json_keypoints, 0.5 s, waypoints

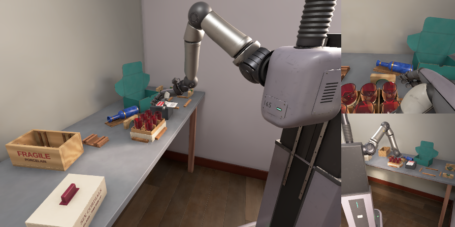R 367 -470 129, 62 25 -74, 38 -93 1, 81, tips 12 -10 103, 18 89 104, 4 90 105, -10 89 102. Base. Camera 560 419 468, -26 -88 -39, -96 28 0
{"arm": {"points": [292.0, -500.1, 217.7, 347.6, -423.5, 128.4, 385.7, -516.6, 128.9], "thumb": [12.3, -10.0, 103.1], "index": [17.9, 88.9, 104.3], "middle": [3.6, 89.8, 105.0], "ring": [-10.2, 89.3, 101.9]}, "base": [0.0, 0.0, 0.000]}

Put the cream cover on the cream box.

{"arm": {"points": [354.2, -434.9, 230.6, 406.5, -373.2, 137.3, 435.5, -423.1, 138.4], "thumb": [12.4, 18.0, 104.2], "index": [17.8, 65.6, 105.6], "middle": [3.7, 65.7, 105.0], "ring": [-10.1, 65.3, 102.0]}}
